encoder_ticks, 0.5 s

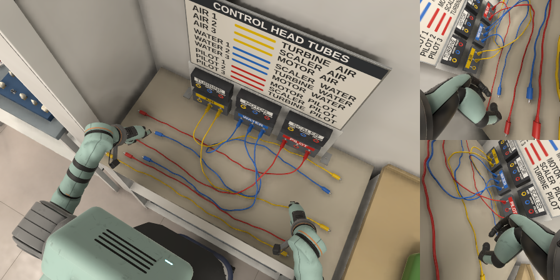R joints 2 36 -8 132 59 -97 25, 375 -256 82, 10 -19 -98, 85 52 -1, 8, tips 15 25 91, 15 54 92, 5 36 62. L joints -2 25 8 130 66 -105 9, 372 305 87, 11 19 -98, -85 53 1, 8, tips 15 -25 91, 15 -54 91, 5 -37 62. Torso joints 334. Base. Camera 99 -122 1130, 34 19 -92, 47 -88 -1
2066,2452,1952,3549,2718,941,2334,8,15,25,91,15,54,92,5,36,62,2027,2328,2136,3530,2800,856,2153,8,15,-25,91,15,-54,91,5,-37,62,334,0,0,2048

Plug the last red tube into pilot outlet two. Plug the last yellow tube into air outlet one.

1948,2395,1992,3605,2544,896,2494,8,15,25,91,15,54,92,5,36,62,1902,2256,2203,3597,2629,895,2234,8,15,-24,90,15,-55,91,5,-37,62,333,0,0,2048
